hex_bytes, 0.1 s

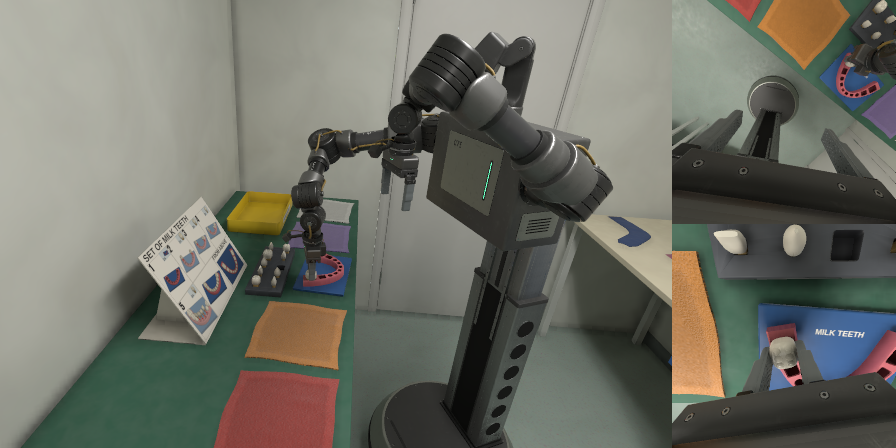R -44 735 1153, 0 100 0, -15 0 99, 32. L 177 375 978, 0 100 0, -33 0 94, 110. Base. Camera 1588, 2 43 90, 100 -6 0

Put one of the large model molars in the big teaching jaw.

7FA7F8812800800800CC6800800800800800800000800800800
